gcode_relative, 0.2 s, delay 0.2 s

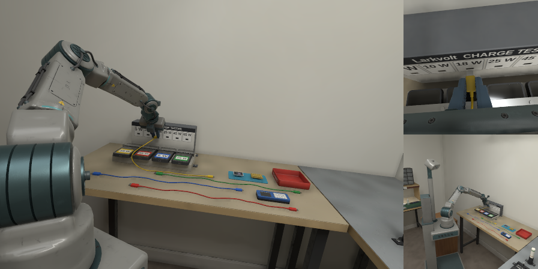R 747 285 110, 58 20 -79, 32 -95 -1, 15. Base. Camera -110 -335 401, 89 38 -25, 41 -91 9

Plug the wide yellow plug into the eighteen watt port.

G91 G1 X3.6 Y1.5 Z-0.2 A0.0 B0.0 C0.0 S0.0
